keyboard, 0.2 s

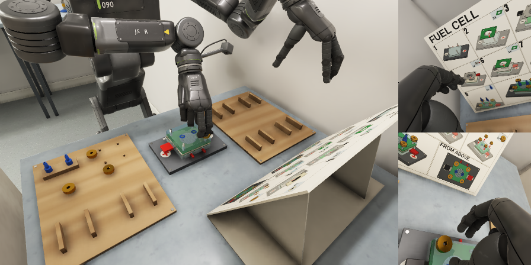R 13 363 462, 1 100 1, 23 0 -97, 36, tips 15 21 124, 24 73 125, 6 73 125, -10 40 66, -21 39 59. L 243 211 490, -1 100 0, -80 0 59, 96, tips 15 12 123, 21 -106 124, 4 -106 125, -13 -107 122, -28 -105 102. Base. Camera 446, 2 64 77, 100 -3 0

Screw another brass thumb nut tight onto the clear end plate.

R> a35 f1 s15 e1
